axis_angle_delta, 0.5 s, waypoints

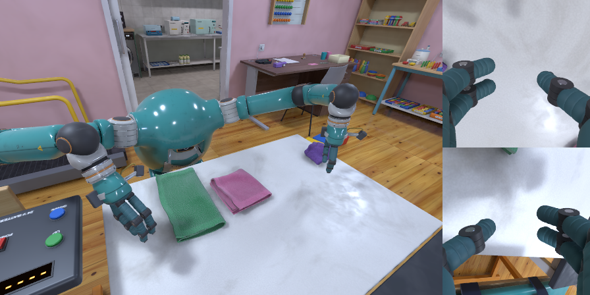R 568 -258 853, 45 26 -85, 74 42 52, 40, tips 0 -29 145, 12 28 146, -12 28 146. L 591 361 847, 11 5 -99, 64 -77 3, 40, tips 0 29 145, 12 -28 147, -12 -28 146. Base. Camera 908 -247 1279, -72 41 -55, 48 88 3

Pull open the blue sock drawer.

right position: -0.1 0.1 0.0; rotation: -0.62 -0.77 0.14 0.1; gripper: 4.0; thumb: 0.0 0.0 0.0; index: 0.0 0.1 0.1; middle: 0.0 0.0 0.0
left position: 0.0 0.0 0.0; rotation: -0.73 -0.61 -0.30 0.1; gripper: 4.0; thumb: 0.0 0.1 0.0; index: 0.0 0.0 0.0; middle: 0.0 -0.1 0.0
base: -2.9 3.6 -2.7
